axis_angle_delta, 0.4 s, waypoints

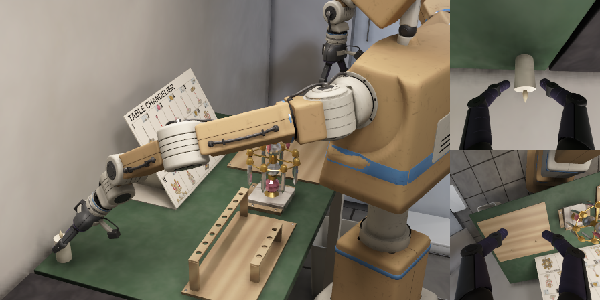R 340 -249 264, 0 0 -100, -1 100 0, 60, tips 0 -39 146, 0 38 147. L 571 569 51, 59 31 -75, -46 89 0, 52, tips 0 34 146, 0 -34 147. Base. Camera -550 1242 934, 59 -67 -45, -75 -66 0

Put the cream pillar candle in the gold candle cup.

right position: 0.0 0.0 0.0; gripper: 6.1; thumb: 0.0 -0.1 0.0; index: 0.0 0.0 0.0
left position: 0.0 0.0 0.0; gripper: 3.2; thumb: 0.0 -1.1 -0.2; index: 0.0 1.6 -0.3
